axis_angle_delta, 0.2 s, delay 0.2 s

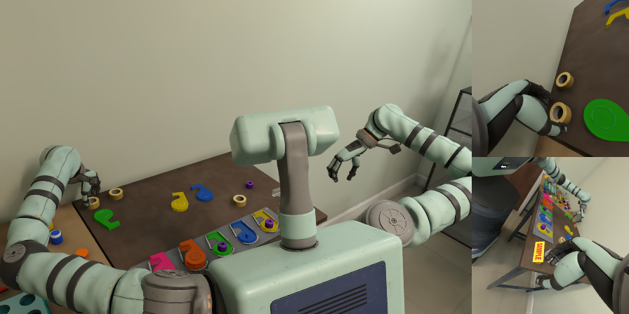R 422 -363 122, 0 0 -100, 26 97 0, 30, tips 12 18 105, 18 61 105, 3 60 106. L 704 306 31, 0 0 -100, -87 50 0, 48, tips 13 -9 105, 18 -69 106, 4 -69 105. Base. Camera -262 341 689, 78 -40 -49, -43 -90 6

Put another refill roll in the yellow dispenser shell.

right position: 0.0 0.0 0.0; gripper: 3.0; thumb: 0.0 -0.1 0.0; index: 0.0 0.0 0.0; middle: 0.1 0.1 0.0
left position: 0.1 0.0 -0.9; gripper: 3.4; thumb: 0.0 -0.7 0.0; index: 0.0 0.8 0.0; middle: 0.0 0.7 0.0
